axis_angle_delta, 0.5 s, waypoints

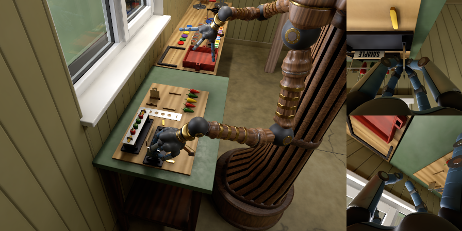R 610 -220 253, 55 2 -83, 1 100 3, 16, tips 0 -18 179, 146 0 157, 0 18 179, -146 0 157. L 533 567 99, 67 10 -74, -62 62 -48, 5, tips 0 12 178, 12 0 178, 1 -12 178, -12 1 178. Camera 186 1207 981, 28 -69 -67, -92 -39 2

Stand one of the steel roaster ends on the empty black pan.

right position: 0.0 0.0 0.0; rotation: 0.89 0.41 -0.19 0.5; gripper: 1.6; thumb: 0.0 0.0 0.0; index: -0.1 0.0 0.1; middle: 0.0 0.0 0.0; ring: 0.1 0.0 0.1
left position: -0.3 0.1 -1.0; rotation: -0.32 0.94 -0.10 2.1; gripper: 0.0; thumb: 0.1 -1.4 -0.9; index: -2.0 1.0 -1.3; middle: -0.5 1.9 -1.2; ring: 1.7 -0.6 -1.1
